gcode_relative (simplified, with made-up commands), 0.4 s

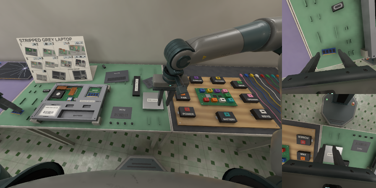R 414 -98 134, 0 0 -100, 0 100 0, 30. L 412 764 38, 0 0 -100, -13 -99 1, 79. Base. Camera 130 5 559, 62 2 -78, 3 -100 0

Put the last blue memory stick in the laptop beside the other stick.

T2 G91 G1 X-0.2 Y-0.1 Z-16.4 A0.2 B-0.4 C0.0 S79.1
